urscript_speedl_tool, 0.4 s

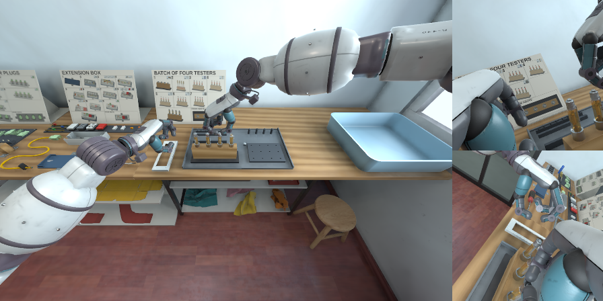R -30 391 491, 1 100 -1, -100 1 3, 0, tips 24 43 134, 27 71 136, 9 56 79. L -217 410 471, 39 80 45, -7 52 -85, 10, tips 24 -36 133, 26 -80 135, 9 -54 93. Base. Head 0 45. Camera 545, 0 71 71, 100 0 0

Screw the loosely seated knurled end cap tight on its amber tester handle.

speedl(in_tool([0.004, 0.002, 0.003, 0.00, 0.00, 1.05]), a=5) # right
rq_move(254) # right
set_thumb([0.000, 0.000, 0.000]) # right
set_index([0.000, 0.000, 0.000]) # right
set_middle([0.000, 0.000, 0.000]) # right
speedl(in_tool([0.000, 0.000, 0.000, 0.00, 0.00, 0.00]), a=5) # left
rq_move(232) # left
set_thumb([0.000, 0.000, 0.000]) # left
set_index([0.000, 0.000, 0.000]) # left
set_middle([0.000, 0.000, 0.000]) # left
set_base([0.000, 0.000, 0.000])
set_head([0.00, 0.00])
